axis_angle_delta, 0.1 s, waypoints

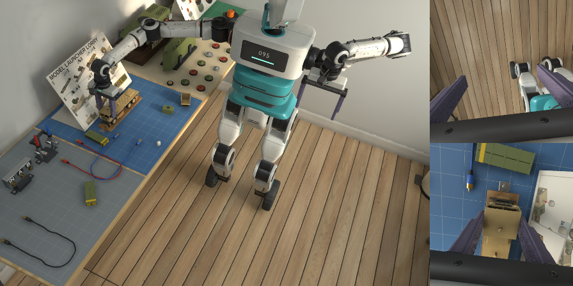R 461 -602 861, 0 0 -100, -1 -100 0, 57. L 339 281 1184, 0 0 -100, 0 -100 0, 128. Base. Camera 1553 310 2191, -64 -22 -74, -41 91 9

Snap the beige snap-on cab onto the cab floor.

right position: 0.0 0.0 -0.8; gripper: 4.8
left position: 0.0 0.1 0.0
base: 0.0 0.0 0.0
